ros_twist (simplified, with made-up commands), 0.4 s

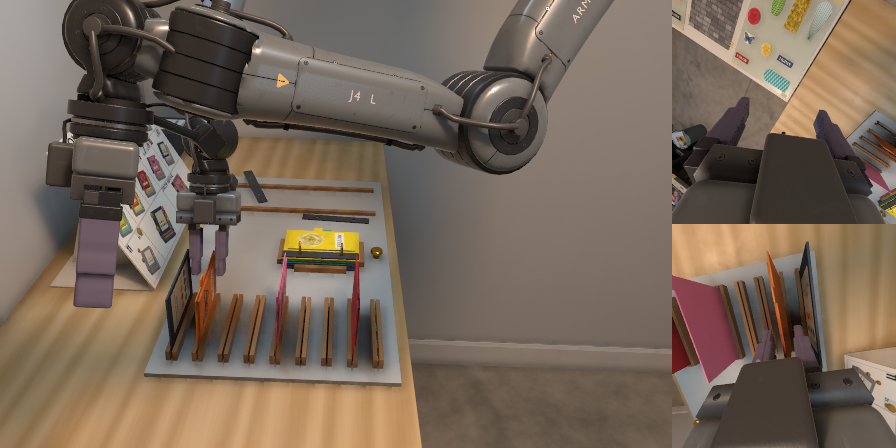R 449 -88 932, 15 31 -94, 89 -45 0, 29. L 635 266 1177, 25 28 -93, -12 -94 -31, 94. Base. Camera 657 779 1496, -39 -78 -48, -90 43 4

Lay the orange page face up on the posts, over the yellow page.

right_twist: {linear: {x: 0.000, y: 0.000, z: 0.000}, angular: {x: 0.00, y: 0.00, z: 0.00}}
right_gripper: {position: 0.000}
left_twist: {linear: {x: 0.000, y: 0.000, z: 0.000}, angular: {x: 0.00, y: 0.00, z: 0.00}}
left_gripper: {position: 0.094}
cmd_vel: {linear: {x: 0.000, y: 0.000}, angular: {z: 0.000}}
